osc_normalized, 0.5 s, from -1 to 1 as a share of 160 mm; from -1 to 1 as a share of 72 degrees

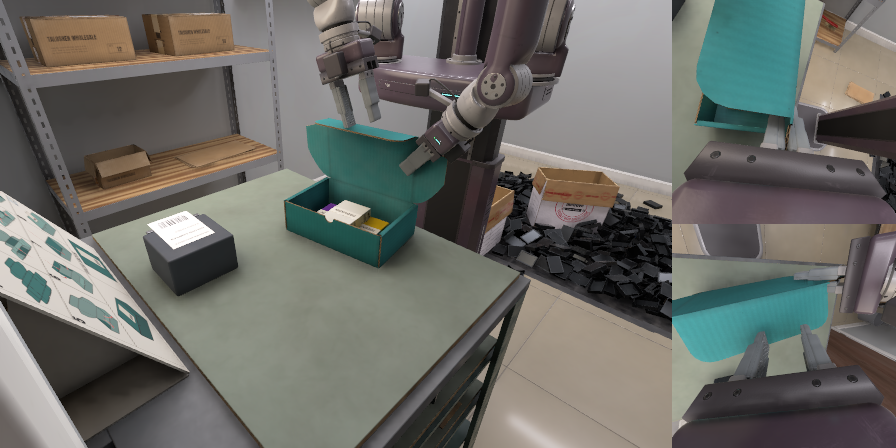R 401 12 262, -4 35 -94, -10 93 35, 46. L 337 90 169, -3 -65 -76, -100 -5 7, 7. Base. Camera 966 422 449, -66 -55 -51, -64 77 1

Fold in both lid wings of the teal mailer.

[-0.171, -0.573, 0.150, 0.023, 0.292, -0.471, 0.02, 0.002, -0.004, 0.007, 0.000, 0.000, 0.000, 0.99, 0.000, 0.000, 0.000]
